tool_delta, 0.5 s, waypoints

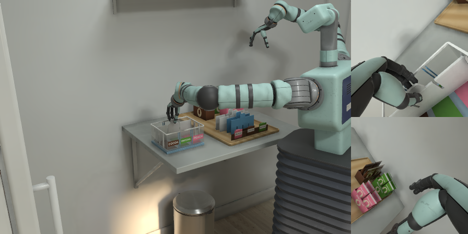R 426 285 1905, 0 100 0, -71 0 70, 81, tips 13 -10 103, 18 89 104, 3 90 105. L -25 590 1638, -4 100 5, 56 6 -83, 15, tips 12 -25 105, 21 -54 106, 6 -53 106. Base. Camera 701, -1 33 94, 100 2 0

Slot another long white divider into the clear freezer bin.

R500500500500500500500 L507499485500500500499t500500500i500500499m500500500
